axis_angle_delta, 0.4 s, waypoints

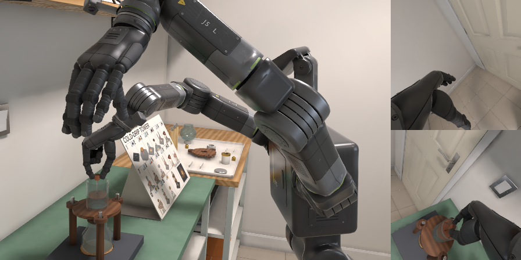R 598 81 235, 4 0 -100, 98 22 4, 2, tips 16 34 124, 16 59 126, 7 44 67, -10 41 59, -21 41 53. L 519 482 467, 0 0 -100, -47 -88 0, 96, tips 15 12 123, 21 -106 124, 4 -106 125, -13 -107 122, -28 -104 102. Base. Camera 410 1068 597, -6 -97 -23, -100 4 6

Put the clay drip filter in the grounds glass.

right position: 0.0 0.0 -1.1; rotation: 0.26 0.08 -0.96 0.2; gripper: 0.0; thumb: 0.1 0.7 -0.2; index: 0.1 -0.7 -0.2; middle: 0.0 0.0 0.0; ring: 0.0 0.0 0.0; little: 0.0 0.0 0.0
left position: 0.0 0.1 0.0; rotation: 0.98 -0.18 -0.01 0.1
base: 0.0 0.0 0.0
